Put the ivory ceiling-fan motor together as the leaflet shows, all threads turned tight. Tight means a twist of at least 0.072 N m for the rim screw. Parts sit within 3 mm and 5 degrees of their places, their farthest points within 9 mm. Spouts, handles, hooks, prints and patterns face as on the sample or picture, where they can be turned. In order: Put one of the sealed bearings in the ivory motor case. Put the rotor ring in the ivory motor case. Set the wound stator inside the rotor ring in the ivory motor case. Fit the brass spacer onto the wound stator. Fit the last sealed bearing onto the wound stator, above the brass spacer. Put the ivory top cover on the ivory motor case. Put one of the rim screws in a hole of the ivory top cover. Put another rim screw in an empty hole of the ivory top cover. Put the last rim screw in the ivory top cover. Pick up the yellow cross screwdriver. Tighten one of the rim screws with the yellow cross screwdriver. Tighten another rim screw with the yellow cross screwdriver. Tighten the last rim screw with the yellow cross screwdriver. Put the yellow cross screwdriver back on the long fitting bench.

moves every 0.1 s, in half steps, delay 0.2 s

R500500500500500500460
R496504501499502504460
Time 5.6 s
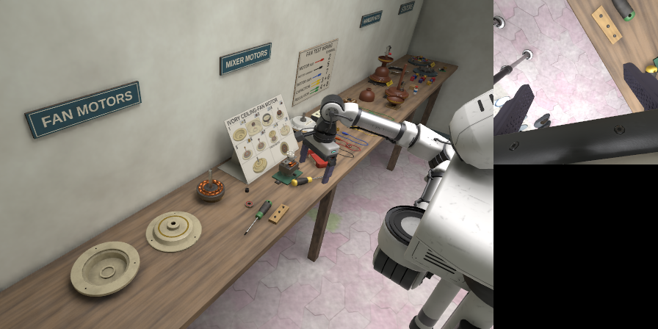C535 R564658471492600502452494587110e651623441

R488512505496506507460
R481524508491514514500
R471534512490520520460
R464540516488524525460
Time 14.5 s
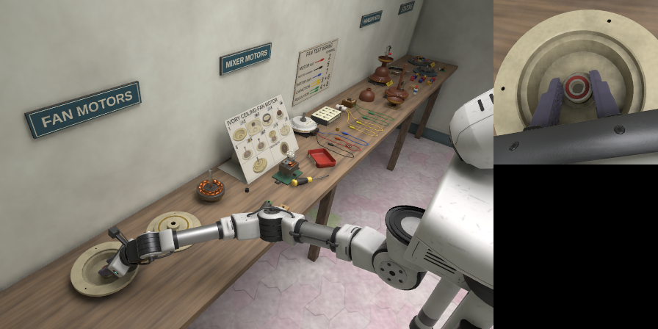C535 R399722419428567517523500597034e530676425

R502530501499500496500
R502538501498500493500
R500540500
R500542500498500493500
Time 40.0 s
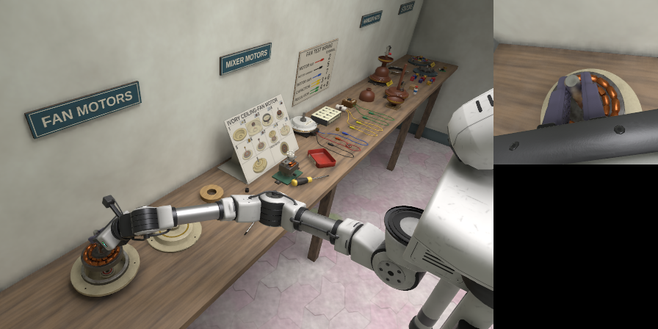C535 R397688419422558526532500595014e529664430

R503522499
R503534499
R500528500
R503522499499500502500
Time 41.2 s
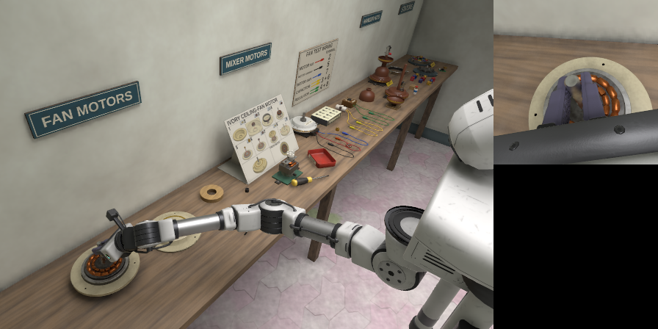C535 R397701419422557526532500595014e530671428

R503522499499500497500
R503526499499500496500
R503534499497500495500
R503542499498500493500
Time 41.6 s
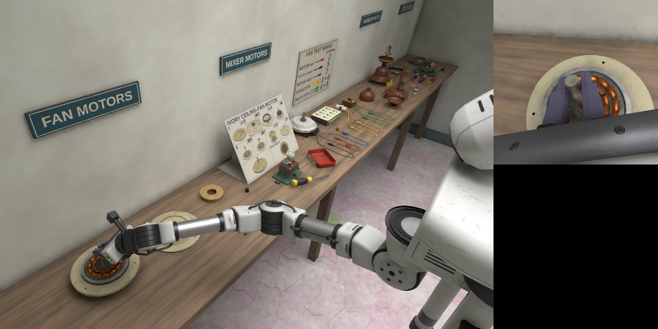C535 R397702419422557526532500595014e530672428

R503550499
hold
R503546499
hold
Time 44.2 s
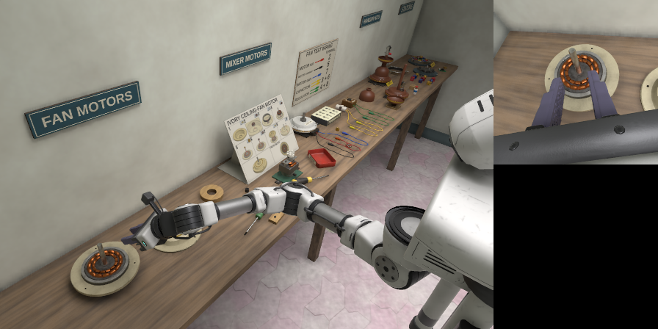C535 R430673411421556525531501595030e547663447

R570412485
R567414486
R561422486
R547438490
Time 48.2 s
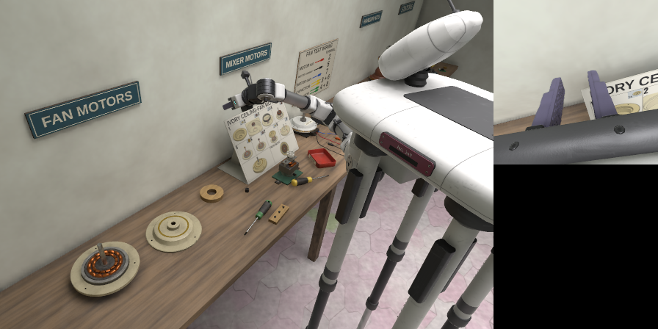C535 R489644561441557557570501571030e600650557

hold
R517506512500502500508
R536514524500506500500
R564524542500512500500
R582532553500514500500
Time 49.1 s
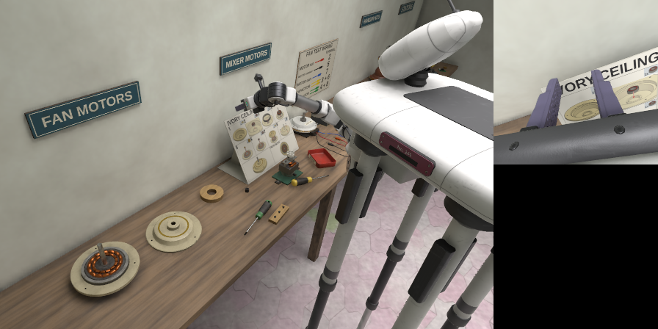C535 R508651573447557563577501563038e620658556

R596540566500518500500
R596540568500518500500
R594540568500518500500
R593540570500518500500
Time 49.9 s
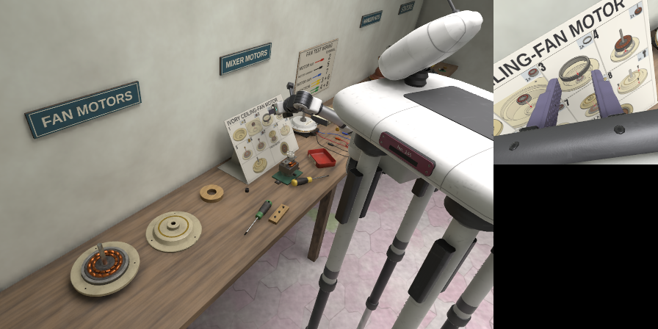C535 R547667600465557574591501542038e649673542

R593540570502518501500
R591542569502518501500
R591540569502518501500e532520466
R593540570500518500500e526514472
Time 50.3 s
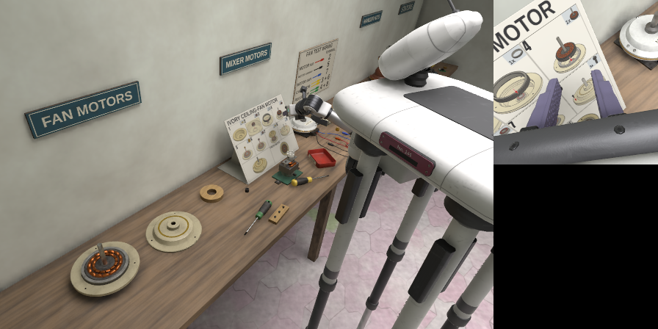C535 R565676614474556578595501531038e657679534

R593540570503520499500e521514475
R593542570503520499500e516516478
R591542569502518501500e510514482
R594542568502518501500e507514485
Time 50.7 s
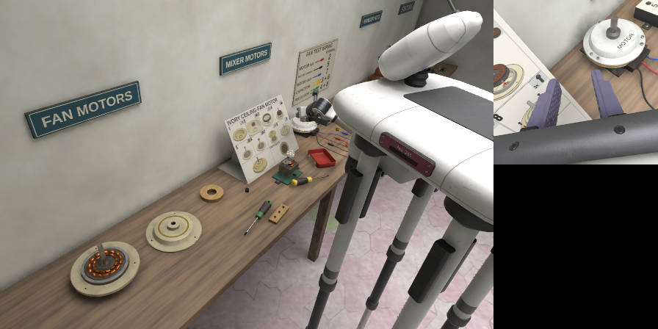C535 R584684628485556582598500518038e662682529

R592542567502518501500e503510490
R594542568502518501500
R593542570503518499500
R594540568503518499500
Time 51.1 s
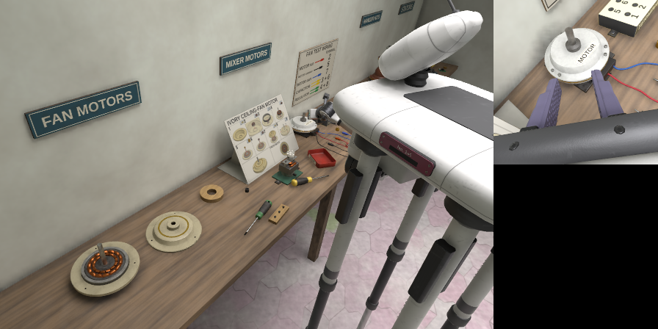C535 R603693642495555583600500506038e663685526

R592540567503518499500
R594538568502518501500
R591540569502518501500e483490522
R590542567503518499500
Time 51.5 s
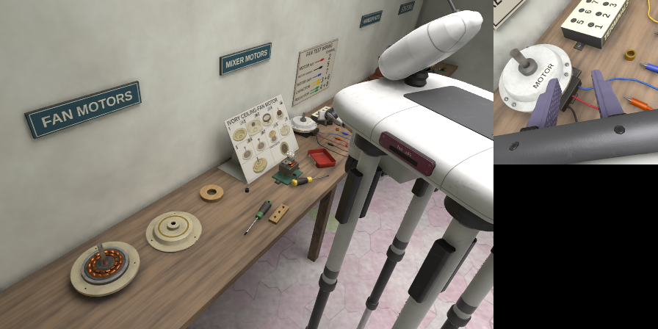C535 R622701655505554584600500494038e660686528

R585548563503518499500
R577552556500516500500
R557544544500512500500
R537532529500508500500
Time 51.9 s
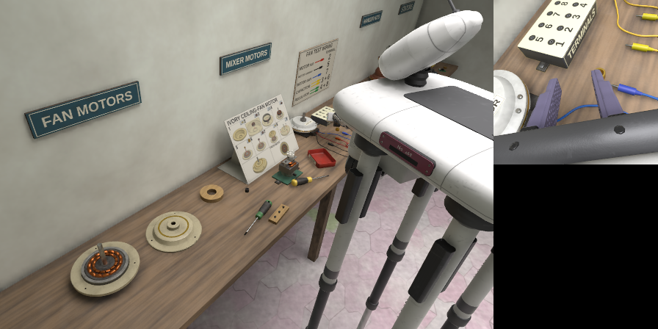C535 R641710668516553583598500481038e655684533

R517516514
hold
hold
hold
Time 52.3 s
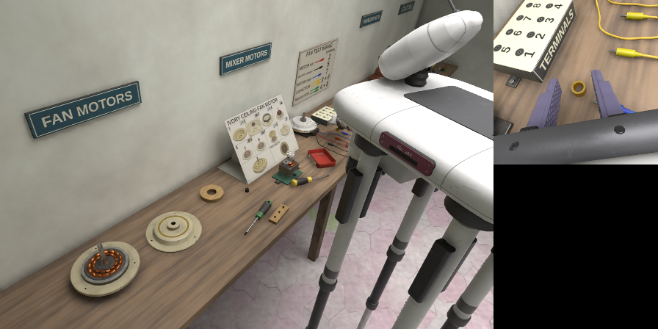C535 R648716673520553582597500477038e652683536

hold
R499516508500502500500
R499532516
R496540518
R500536515
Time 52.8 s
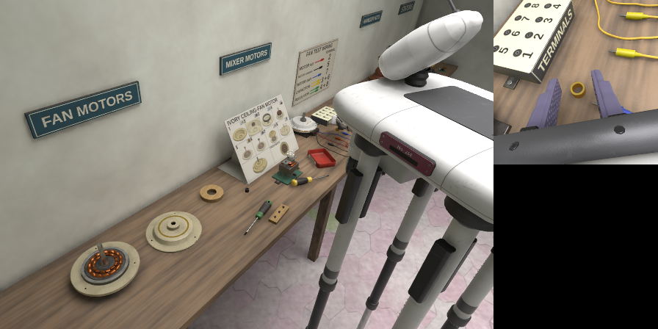C535 R647719675520553582597500476038e650684537

R501530511
R502526507
hold
R502506501
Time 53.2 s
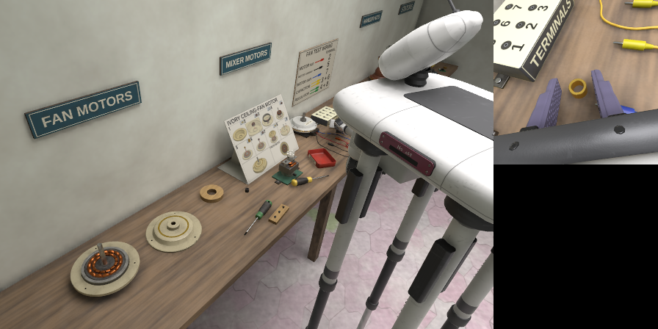C535 R647725677520553582597500476038e645684540

hold
R500500500500500500462
hold
hold
hold
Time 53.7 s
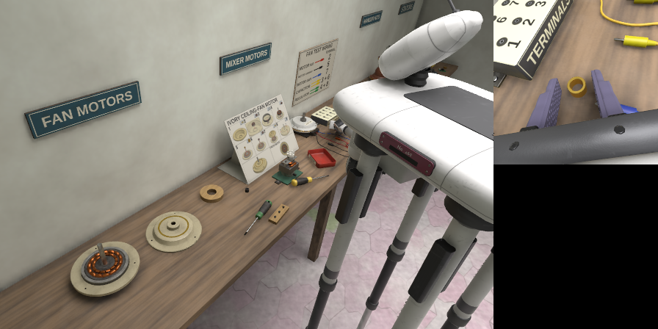C535 R647726677520553582597500476029e645684540

hold
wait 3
R495480496
R487460489500498500500
R471438472500494500500
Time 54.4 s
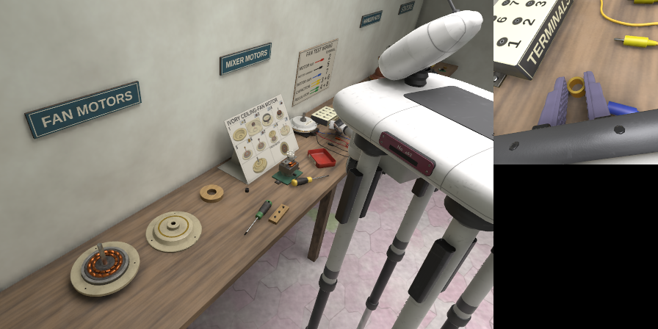C535 R647725677520553582597500476021e645684539

R452432453500490500500e553500465
R436434438500486500500
R424442430500484500500
R417454423497482501500
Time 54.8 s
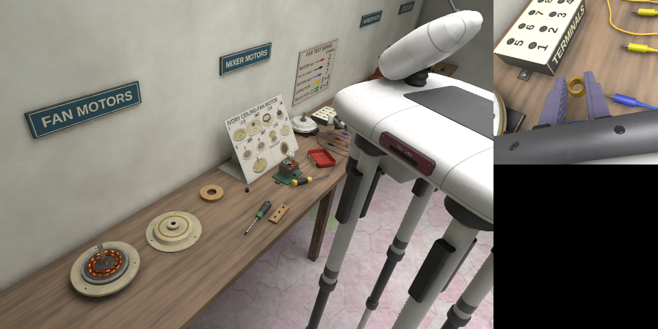C535 R639712669516553583598500482021e655685533

R414464420497482501500
R413472418497480501500e527514467
R411478417498480499500e524512470
R409482416498478499500e519510474
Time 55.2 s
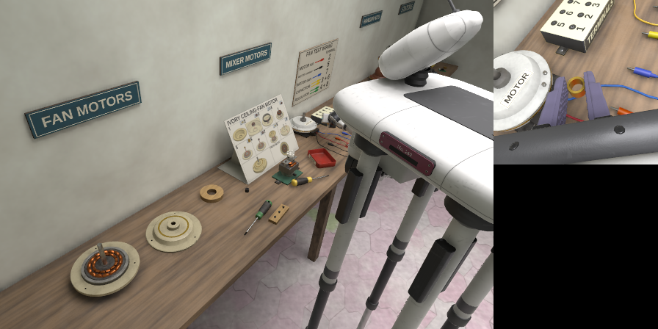C535 R622704653505554584600500494021e661688525

R407486416497478501500e514512477
R407488416496478501500
R410488415496478501500
R408488414496478499500
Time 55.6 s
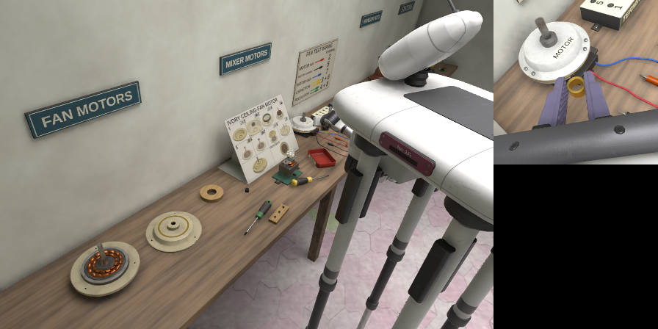C535 R604701637493555583600500509021e664690521

R410488415498478499500
R409488416496478501500e497502501
R409486416496478501500e496498507
R410486415496478499500e492496512
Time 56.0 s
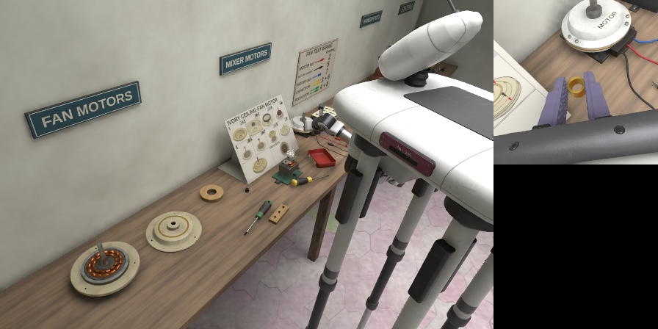C535 R585698620481556580597500523021e664693519

R410486413498478499500e487498515
R410484415498478499500
R410484415496478499500
R412486415496478499500
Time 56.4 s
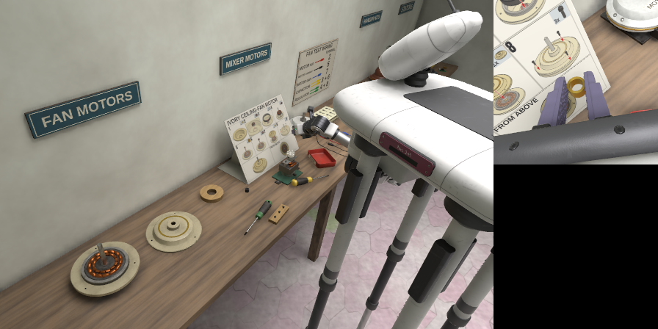C535 R567695602469558576593500538021e662692522

R412486415498478499500
R412486413498478499500
R412486413498478499500e456490540
R414486414498480499500
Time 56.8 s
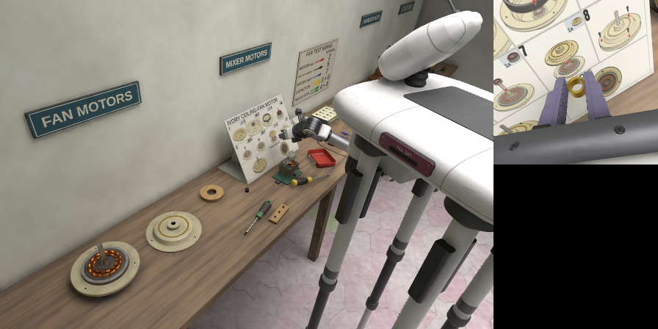C535 R549692585459559569586500551021e655692528

R412486413498478499500
R412488413498478499500
R413490411498478499500
R415490412500478500500
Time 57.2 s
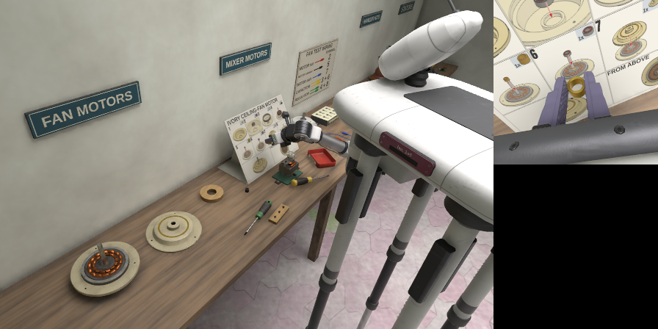C535 R531689568450561561577500563021e643690537

R415490412500478500500
R415490412500478500500
R415492410500480500500e406484533
R415494410500478500500
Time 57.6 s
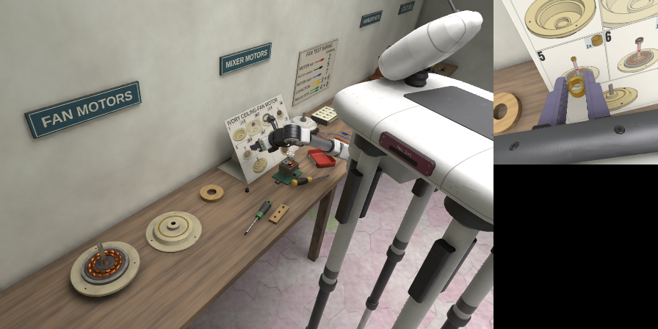C535 R514687550441561553567500574021e626689545

R415494410499478502500
R416494408499478502500
R416494408501478503500
R418496409501478503500
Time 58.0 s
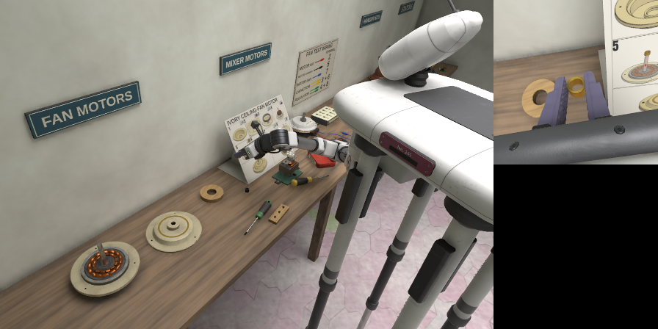C535 R497686532434561544555500583021e606686549

R418498409501478503500
R418498407501478503500
R418498407501478503500
R419498405501478503500
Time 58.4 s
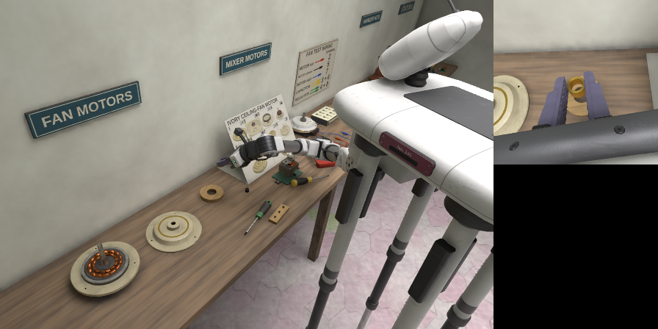C535 R480686513427560534542500591021e586684548

R419498405501478503500
R419498405499478502500e415482471
R421500406499478502500
R421500406501478504500
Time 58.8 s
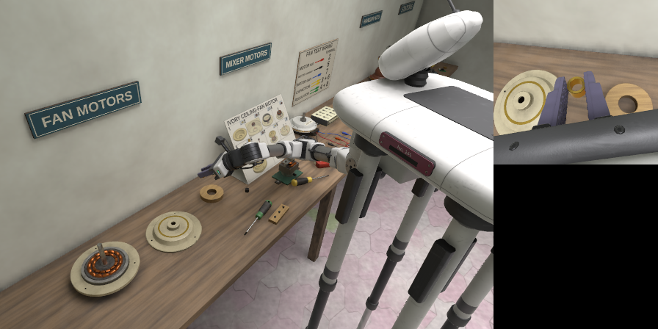C535 R463685494422559523528500596021e567682542

R421498406501478504500
R421498406501478504500
R421496406499478502500
R420496407499478504500
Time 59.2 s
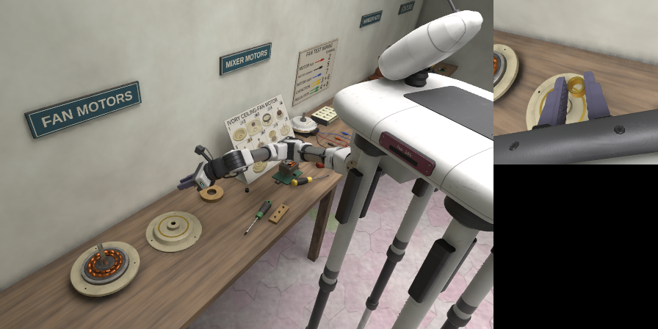C535 R447685475419557511513500599021e551679533

R420494407499478504500
R422496408501478504500
R423496406501480503500e438472436
R420496407501480503500e442470433
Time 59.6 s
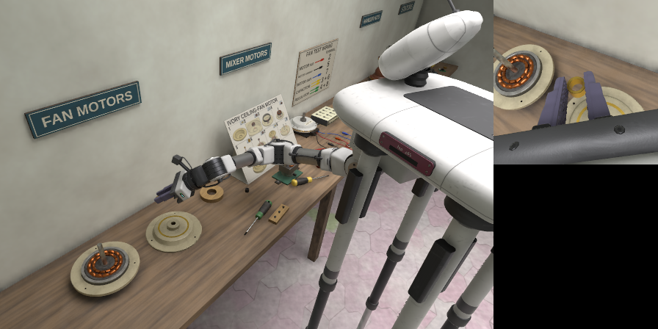C535 R431684456417555499498500600021e538675522

R420498407499480504500e445472428
R420500409499480504500e451476423
R422502410499480502500e453478416
R423506412499480502500e457480411
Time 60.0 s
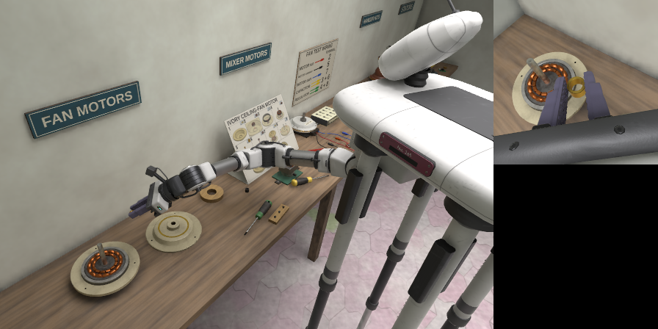C535 R415684437417554487485500599021e527669507

R431512419499484502500e465480413
R447518441499488502500e478488432
R467522466499492502500
R485518489
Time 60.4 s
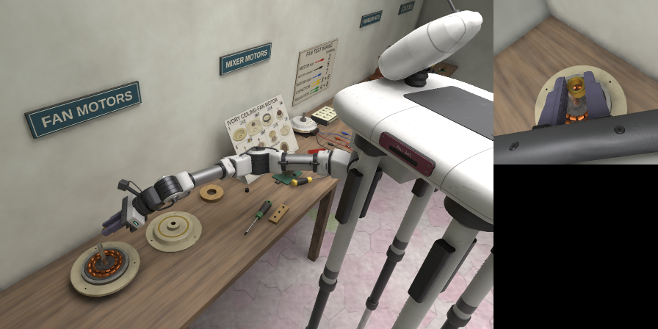C535 R401686421418553478473500596021e519665490

hold
R499500502
hold
hold
R497508495
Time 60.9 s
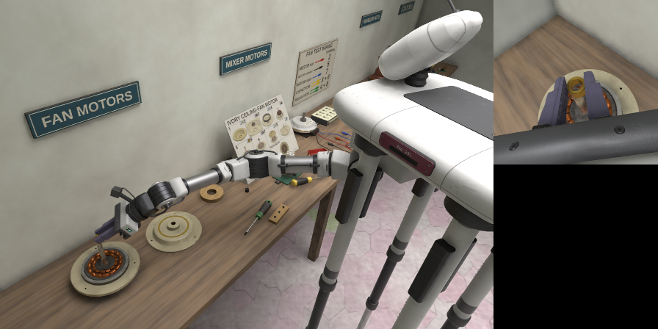C535 R399688419419553476472500596021e519666487

R497514491
R497520491
R499518496
R501518498
R500520500
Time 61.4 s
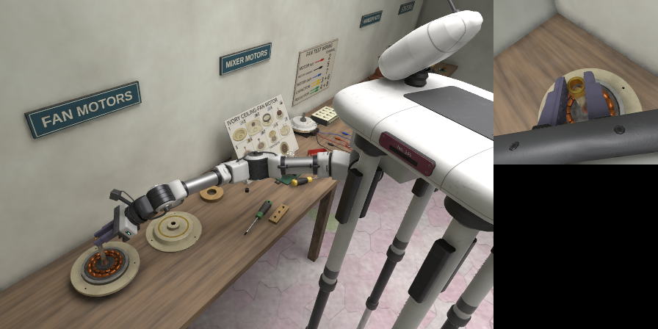C535 R398691418419553476472500596021e518667486

R498534499
R500548500
R500558500
R500560500
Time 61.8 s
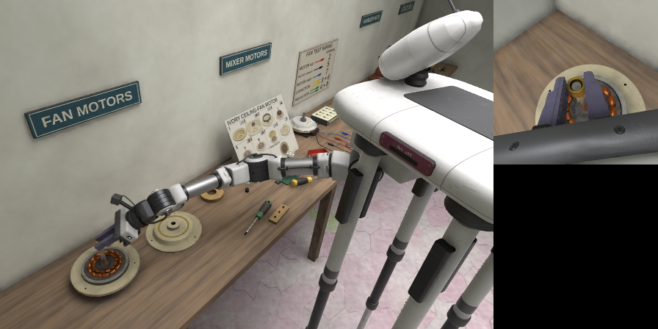C535 R399696418419553476472500596021e519670485

R500556500
R500550500
R500538500
R498526499
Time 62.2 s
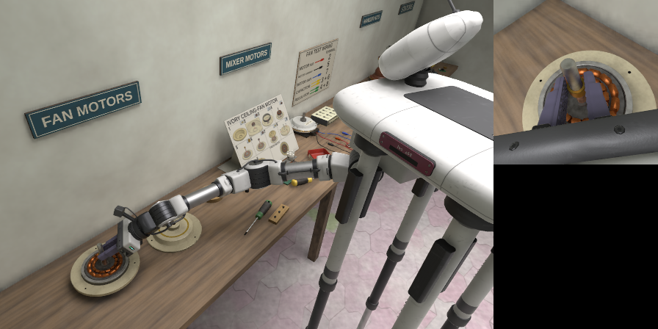C535 R399708418419553476472500596021e520676484

R498518499
R498518499
hold
R500510500
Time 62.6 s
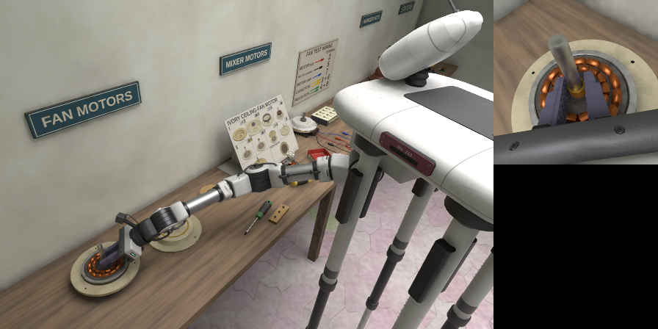C535 R399713418419553476472500596021e521677483

R500510500501500498500
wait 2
R498504499
R498502499501500498510
R498500499
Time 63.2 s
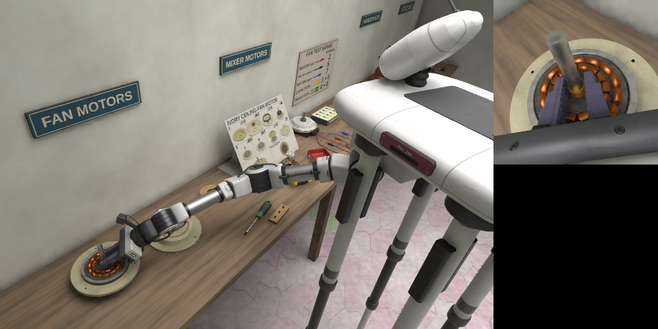C535 R399713418418552476472500596021e521678483

hold
hold
hold
hold
hold
